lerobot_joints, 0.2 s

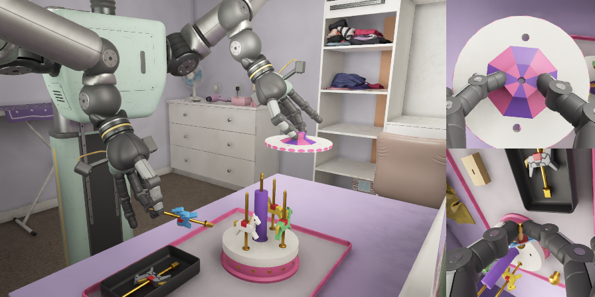R joints 107 36 -116 140 -69 -39 16, 468 -129 132, 57 11 -81, -82 13 -56, 1, tips 0 -10 145, 23 78 145, 0 8 146, -23 79 145. L joints 135 32 -129 129 -66 -13 -81, 548 204 243, 56 14 -81, 17 -98 -5, 26, tips 0 24 145, 23 -89 140, 0 -20 146, -23 -77 145. Torso joints 653. Camera 950 -429 373, -69 68 -23, 70 71 0
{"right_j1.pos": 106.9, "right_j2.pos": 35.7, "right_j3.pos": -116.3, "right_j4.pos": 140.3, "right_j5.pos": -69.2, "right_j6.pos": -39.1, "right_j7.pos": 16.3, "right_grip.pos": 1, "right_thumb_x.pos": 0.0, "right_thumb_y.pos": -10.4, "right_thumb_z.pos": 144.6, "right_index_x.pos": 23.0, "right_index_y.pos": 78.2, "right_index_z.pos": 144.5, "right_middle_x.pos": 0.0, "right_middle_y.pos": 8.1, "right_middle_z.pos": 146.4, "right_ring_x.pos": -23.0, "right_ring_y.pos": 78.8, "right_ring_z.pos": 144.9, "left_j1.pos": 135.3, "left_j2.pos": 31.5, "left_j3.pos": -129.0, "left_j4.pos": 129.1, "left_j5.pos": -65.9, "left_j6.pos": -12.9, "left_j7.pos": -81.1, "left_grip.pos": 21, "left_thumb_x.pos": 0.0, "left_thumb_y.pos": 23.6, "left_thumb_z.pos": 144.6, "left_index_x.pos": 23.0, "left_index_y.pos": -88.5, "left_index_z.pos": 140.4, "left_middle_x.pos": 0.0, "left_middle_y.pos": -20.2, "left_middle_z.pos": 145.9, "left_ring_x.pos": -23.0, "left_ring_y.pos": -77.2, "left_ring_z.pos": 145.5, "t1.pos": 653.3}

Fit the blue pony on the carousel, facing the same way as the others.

{"right_j1.pos": 108.2, "right_j2.pos": 36.4, "right_j3.pos": -117.3, "right_j4.pos": 136.6, "right_j5.pos": -68.5, "right_j6.pos": -38.7, "right_j7.pos": -3.7, "right_grip.pos": 0, "right_thumb_x.pos": 0.0, "right_thumb_y.pos": -2.6, "right_thumb_z.pos": 141.4, "right_index_x.pos": 23.0, "right_index_y.pos": 78.2, "right_index_z.pos": 144.4, "right_middle_x.pos": 0.0, "right_middle_y.pos": -5.1, "right_middle_z.pos": 140.5, "right_ring_x.pos": -23.0, "right_ring_y.pos": 79.2, "right_ring_z.pos": 144.7, "left_j1.pos": 135.3, "left_j2.pos": 31.6, "left_j3.pos": -129.1, "left_j4.pos": 129.1, "left_j5.pos": -65.9, "left_j6.pos": -12.9, "left_j7.pos": -81.1, "left_grip.pos": 9, "left_thumb_x.pos": 0.0, "left_thumb_y.pos": 12.8, "left_thumb_z.pos": 141.5, "left_index_x.pos": 23.0, "left_index_y.pos": -88.2, "left_index_z.pos": 140.2, "left_middle_x.pos": 0.0, "left_middle_y.pos": -4.9, "left_middle_z.pos": 140.7, "left_ring_x.pos": -23.0, "left_ring_y.pos": -77.1, "left_ring_z.pos": 145.5, "t1.pos": 653.7}
